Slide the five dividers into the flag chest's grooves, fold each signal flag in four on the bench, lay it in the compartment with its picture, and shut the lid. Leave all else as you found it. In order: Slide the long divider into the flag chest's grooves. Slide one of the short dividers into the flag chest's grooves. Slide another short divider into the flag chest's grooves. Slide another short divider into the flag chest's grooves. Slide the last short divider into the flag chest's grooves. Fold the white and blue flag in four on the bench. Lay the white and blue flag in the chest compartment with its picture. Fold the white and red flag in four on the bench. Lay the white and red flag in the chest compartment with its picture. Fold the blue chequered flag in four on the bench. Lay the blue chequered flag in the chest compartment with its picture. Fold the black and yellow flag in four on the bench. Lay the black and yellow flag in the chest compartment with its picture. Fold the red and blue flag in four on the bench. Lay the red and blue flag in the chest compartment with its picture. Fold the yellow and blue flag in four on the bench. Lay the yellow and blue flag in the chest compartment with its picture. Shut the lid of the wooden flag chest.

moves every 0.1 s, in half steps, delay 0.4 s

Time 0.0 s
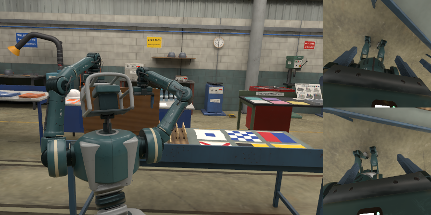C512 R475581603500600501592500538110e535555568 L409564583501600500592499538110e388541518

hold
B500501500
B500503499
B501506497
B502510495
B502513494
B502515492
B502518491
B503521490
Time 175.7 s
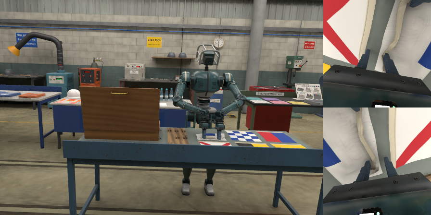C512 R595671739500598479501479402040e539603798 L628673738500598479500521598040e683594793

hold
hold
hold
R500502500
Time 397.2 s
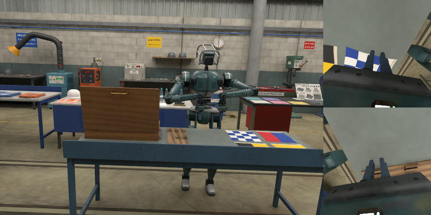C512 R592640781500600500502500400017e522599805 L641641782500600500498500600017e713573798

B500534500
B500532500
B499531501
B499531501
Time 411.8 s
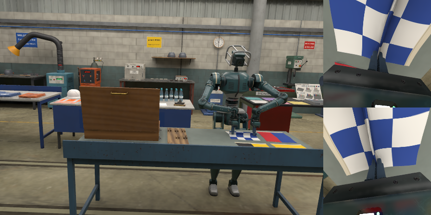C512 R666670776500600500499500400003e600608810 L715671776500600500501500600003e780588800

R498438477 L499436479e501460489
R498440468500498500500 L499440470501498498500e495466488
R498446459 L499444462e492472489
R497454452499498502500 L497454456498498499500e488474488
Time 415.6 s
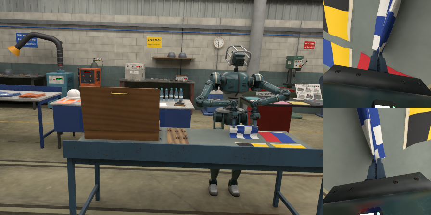C512 R665655770500594465500465406003e594605811 L714655770500593464499536593003e785581800

R501534538491500500500 L501532538491500500500
R502530532492500498500 L501530534493500501500
R500524527494500499500 L499526529496500500500
R499518520e501504507 L499520520496500500500
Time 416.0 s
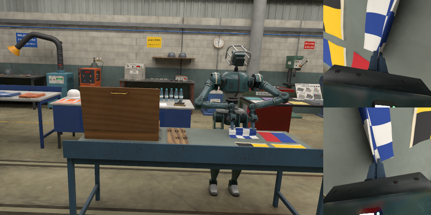C512 R665662779500590456500456410003e592609817 L714663779500590456500544590003e784589803

R501512516497500501500 L500514513
R501506507
L501502503
hold
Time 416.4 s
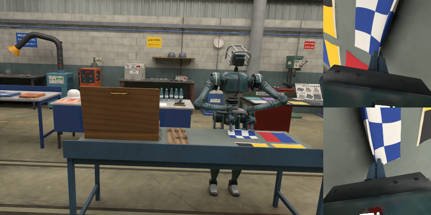C512 R665669786500587451500451413003e591613822 L714670787500587451499549587003e783595806

hold
R500500500500500500518 L500500500500500500517
hold
hold
hold
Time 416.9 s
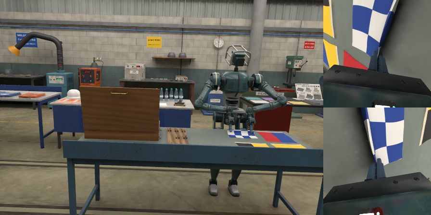C512 R665671788500587450500450413003e591614823 L714671788500586450500550586003e783597807

hold
hold
R500488504504500500540 L499488506504500500540
R499476511509500500540 L499476511509500500540e503482490
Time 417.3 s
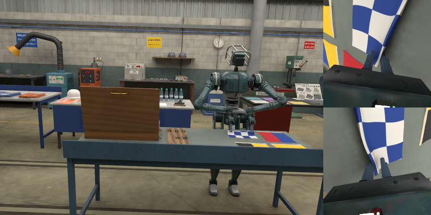C512 R665671788500587450500450413021e591614823 L714671788500586450500550586020e783597807

R499468515512502499540 L501466512512504499540
R500466518516508499540 L501464507516508499540
R503472517516516499540 L498470490516516499540
R506480516514524498536 L495480473513526500533
R506486514513528495500 L492486465513530500500
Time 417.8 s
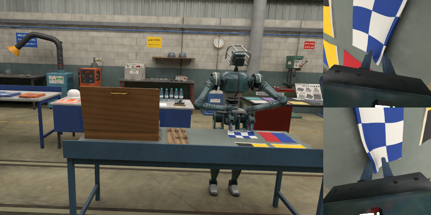C512 R665668789500588453500453412030e591613822 L714669790500588452499548588033e784595806

R506490510512530495500 L492490463513530500500
R509492509509530495500 L489490463512532499500
R510492507509528495500 L489490463510532498500
R513492506510528494500 L488492465510530498500
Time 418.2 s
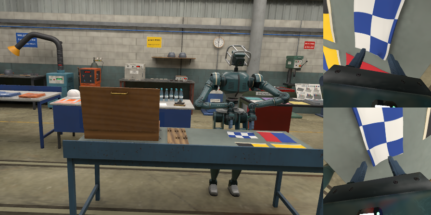C512 R666662793497593463490463408066e593614821 L713663788495593463511538592069e787587804

R513494506510530494500 L486492464512530499500
R513494504508530493500 L485492466512532499500
R515494505506530492500 L484492468511532496500e477472480
R516494503505530494500 L484494470509532495500
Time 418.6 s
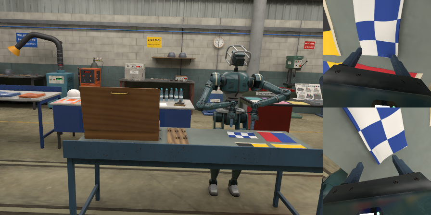C512 R668660795493596473465472410084e599618822 L711660779487596475535528589084e786578800

R519496502505530494500 L480496472509532495500
R520498501506530492500 L479498474508532497500
R521500499504530491500 L478500476506532496500
R521502497504530493500e523510502 L478502481506532496500
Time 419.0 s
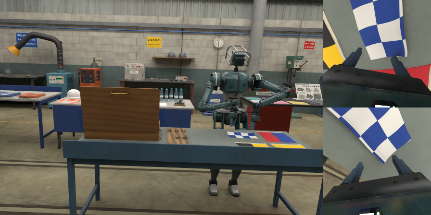C512 R671658797493598480444480419084e604621823 L708659771484598487555520581084e781573796

R524504496503530495500e525510503 L477504484506532496500
R524504492501532494500e528510507 L475506488504532495500
R524508492499532493500e526512510 L476508490504532495500
R524510492499532493500 L475508492504532495500
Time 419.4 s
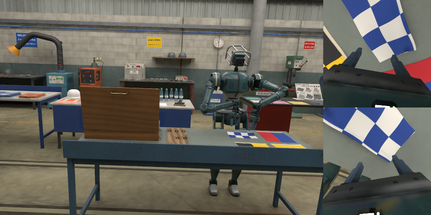C512 R675658797495599485428486432084e608624825 L704658766485599495572514568084e776572793

R523508489499532493500 L477508493504532495500
R522508486499532493500 L478510496504532495500
R521510484499532493500 L479510498504532495500
R520510483498532495500 L480510499503532495500
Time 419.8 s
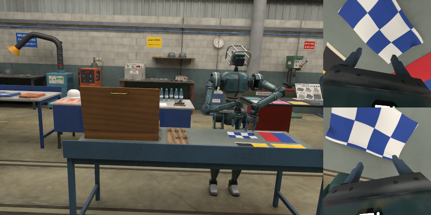C512 R681660795497599487412491453084e615627827 L698660763488599504588509547084e765574790

R520508483498530495500 L482508500503530495500
R517506484498526495500 L486508502503526495500
R511506486498522495500 L487508500503524495500
R508504488497518496500 L491506500502518496500
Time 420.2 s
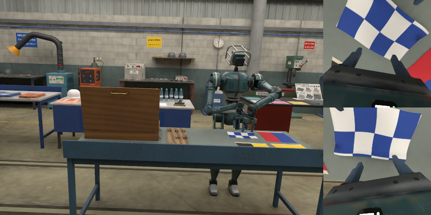C512 R685661793499599488404495473084e620628828 L694662762492599510596505527084e759576789

R506504492499512497500 L495502502501512498500
R504502495500506500500 L497500501
R501500498
hold
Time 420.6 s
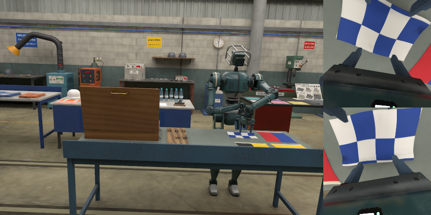C512 R689663789500599487400499493084e624630830 L690663762498599513600501506084e751578788

hold
hold
R500510500 L500510500500502500500e494498499
R498520499498502499500 L497520501500504500500
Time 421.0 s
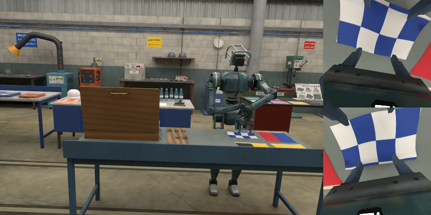C512 R689663788500599486400500499084e626630830 L690664762500599514600500501084e749578788

R498530499498506499500 L493530501500506500500
R498538499501506498500 L492538503500506500500
R498534499501504498500 L495534502500504500500
R496524498500504500500 L495524502500504500500
L497512501
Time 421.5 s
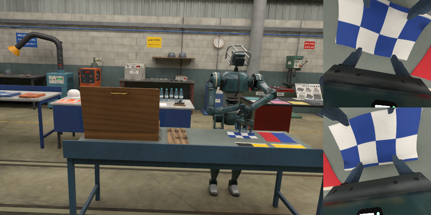C512 R689665788500599486400500500084e625630831 L689666763500599514600500500084e748579788

L500504500
R502500501
hold
hold
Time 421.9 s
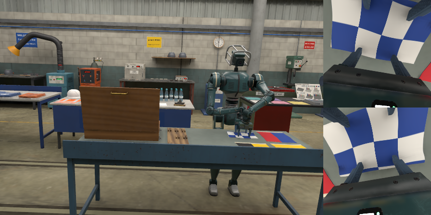C512 R689673788500599486400500504084e625631833 L688673763501599514600500496084e744584790

R500502500 L500502500
R500506500 L500506500
R498508499 L499508502
R499506497 L499508502
R499508497 L499510502
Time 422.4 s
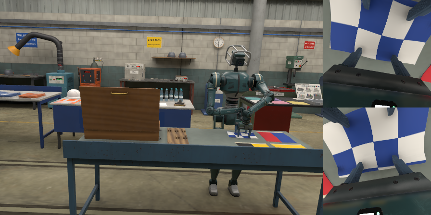C512 R689673788500599486400501504084e625631833 L688673763501599514600500496084e744584790

hold
R500506500
L499508502
hold
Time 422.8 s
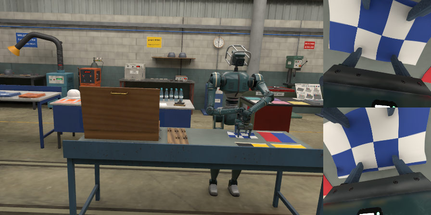C512 R689673788500599486400500504084e625631833 L688674763501599514600500496084e744584790

hold
R501506498500500500490 L499508502500500500490
R499506497500500500490 L499508502500500500490
R498506499501500498490 L499506502502500501490
R498506499501500498490 L502506501502500501490
L502508501
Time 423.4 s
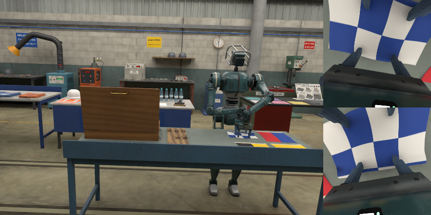C512 R689673788499599486400500504080e625631833 L688674763501599513600500496084e744585790

L502508501500500500497
hold
hold
hold
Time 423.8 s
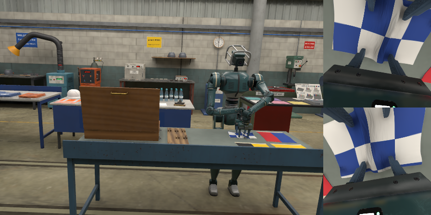C512 R689673788500599486400500504065e625631833 L688674763501599514600500496066e744585790

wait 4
R500508500
hold
R500506500
hold
hold
hold
R500508500
hold
hold
R500506500
hold
hold
R500508500
hold
hold
R500506500
hold
hold
R500508500
hold
hold
R500506500
hold
hold
R500508500
hold
hold
R500506500
hold
hold
R500508500
hold
hold
R500506500
hold
hold
R500508500
hold
hold
R500508500500500500490 L499508502500500500490
R500506500500500500490 L499508502500500500490
R500506500501500498490 L502508501502500501490
R500508500501500498490 L502508501503500499490
hold
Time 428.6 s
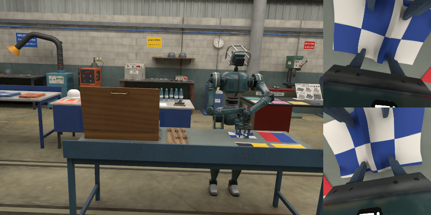C512 R689673788500599486400500504065e625631833 L688674763501599513600500496063e744585790

R500508500500500500497
R500506500
hold
hold
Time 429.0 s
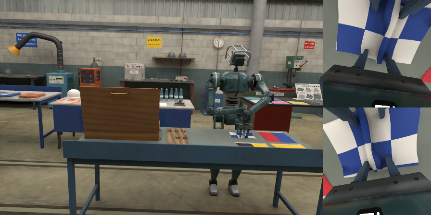C512 R689673788500599486400500504045e625631833 L688674763501599514600500496044e744585790

R500508500 L501508503500500500500
hold
R500508500500500500503
R500506500
hold
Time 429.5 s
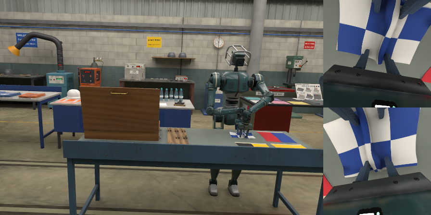C512 R689673788500599486400500504042e625631833 L688674763501599514600500496044e744585790

R499508502501500498497
hold
hold
hold
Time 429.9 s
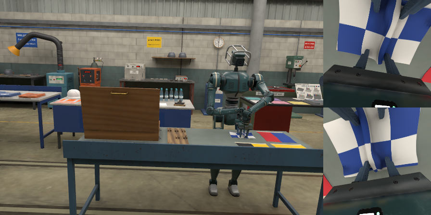C512 R689673788499599486400500504045e625631833 L688674763501599513600500496044e744585790

R500506500
hold
R500508500
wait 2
R500506500
hold
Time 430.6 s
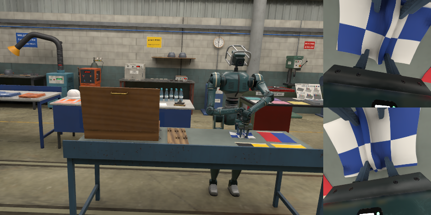C512 R689673788500599486400500504043e625631833 L688674763501599513600500496044e744585790

hold
R500508500
R500508500500500500500
hold
R500506500
hold
hold
R500508500
hold
hold
hold
R500506500
hold
hold
hold
R500508500
hold
hold
hold
R500506500
hold
hold
R500508500
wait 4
R500506500500500500490 L501508503502500501490
R500506500500500500490 L501508503502500501490
R500506500501500498490 L501508503501500498490
R500508500501500498490 L502508501501500498490
hold
L502508501502500501497
hold
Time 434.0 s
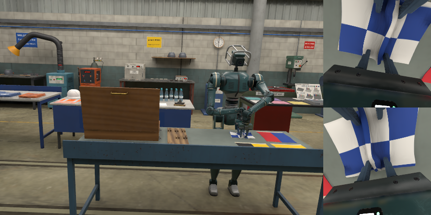C512 R689673788499599486400500504033e625631833 L688674763500599513600500496034e744585790

R499506502
hold
hold
R499506502500500500490 L502508501500500500490
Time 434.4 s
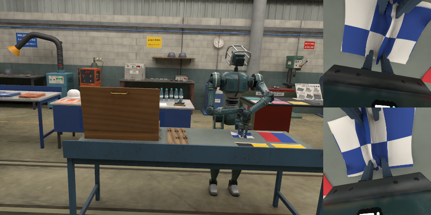C512 R689673787500599486400501504023e625631833 L688674763500599513600500496022e744585790

R500506500500500500490 L502508501500500500490
R502508501502500501490 L502508501501500498493
R502506501502500501493 L504508502501500498494
R499506502501500498494 L502508501500500500495
hold
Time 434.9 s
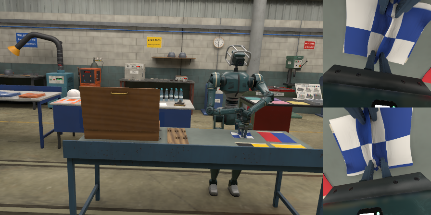C512 R689673788500599485400501504016e625631833 L687674763500599513600500496013e744585790

L502506501
R499508502
hold
hold
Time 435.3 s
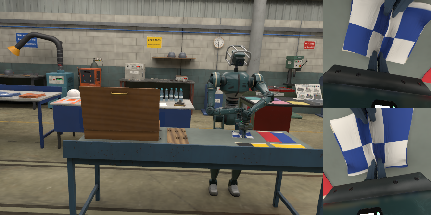C512 R689673787501599485400501504005e625631833 L688674763500599513600500496004e744585790

L502508501
hold
hold
R498506504
hold
L502506501
R499508502
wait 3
R498506504 L502508501
hold
hold
R499508502
L502506501
hold
R499506502
L502508501
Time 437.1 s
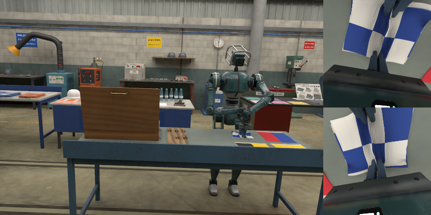C512 R689673787501599485400501504005e625631833 L688674763500599513600500496003e744585790

hold
hold
L502506501
hold
R499508502
L502508501
R499506502
hold
hold
L502506501
hold
hold
hold
L502508501
hold
R499508502
hold
L502506501
R499506502
hold
L502508501
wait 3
R499496502 L502496501
R497484501501502503500 L502484501
R500468500 L501468498501502498500
R500454500 L501452498
R498442499502498501500 L503438499502498501500
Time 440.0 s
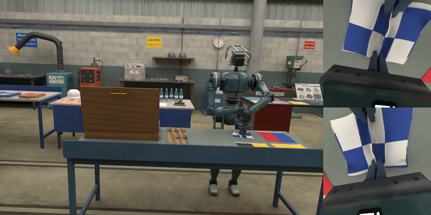C512 R689673787501599485400501504005e625631833 L688674763500599513600500496003e744585790

R496434498502494501500 L503432499502494501500
R494428495502486501500 L506428496500484500500e525454490
R488434492502476501500 L510432494500476500500e526456493
R486454491501472503500 L512452493502472501500e528472498
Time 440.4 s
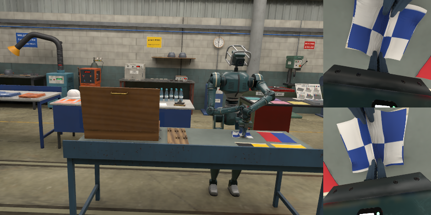C512 R689665788499599486400500504004e626630831 L688666763501599514600500495003e748579788

R489476490500470504500e475476464 L512474493501470503500e527486500
R489488490499470506500e466470459 L512488493500470504500e530494503
R488492488499468506500e464466460 L512492493499468506500e531496504
R488496488499470506500e465468463 L512498497499470506500e531498504
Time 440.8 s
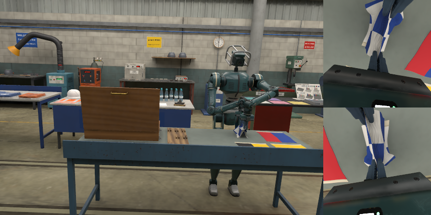C512 R687650786501599487400500491004e626627825 L689651762498599514600500509003e754571787

R488498488497470505500e467466464 L512498497497470505500
R488500488497470505500e467464466 L512498495497470505500
R488500488499470506500e469462467 L511498496496470507500
R489500486498470504500e472464471 L510500498496470507500
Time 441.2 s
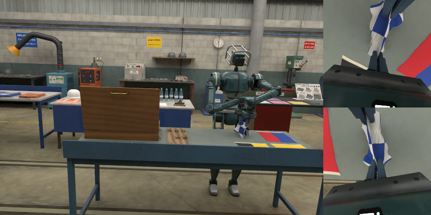C512 R685648784500599486404496471004e621622818 L692648761493599513596503529003e758570788

R490500484498470504500e477470480 L512500499497468505500
R490500484497470505500 L512500499497470505500
R492500485496470505500 L510500498497470505500
R490500484496470505500 L509500500496470505500
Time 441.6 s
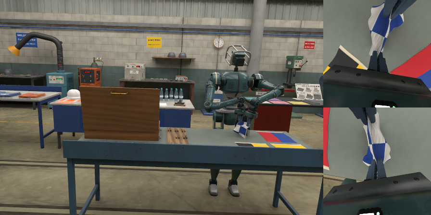C512 R682648781498599484414491451004e614614810 L694648760486599508587508549003e765569789

R493498483496470505500 L508500502496470505500
R493498483496470505500 L508500502496470505500
R494500481495470502500 L508500502496470505500
R494500481495470502500 L508500502494470504500
